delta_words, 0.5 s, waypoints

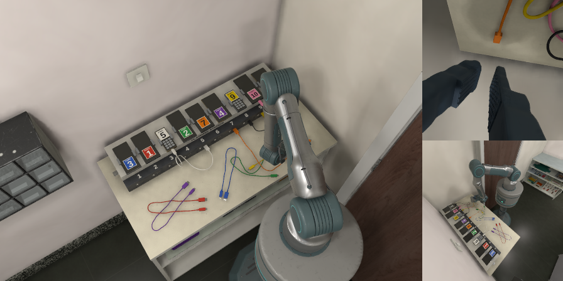R 360 1520 825, 65 54 52, -55 -13 82, 16. Base. Camera 2403, -3 88 48, 100 3 0

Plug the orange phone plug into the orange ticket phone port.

R right 9 down 22 near 2 tipaway 3 ccw 3 tipright 3 B500500500
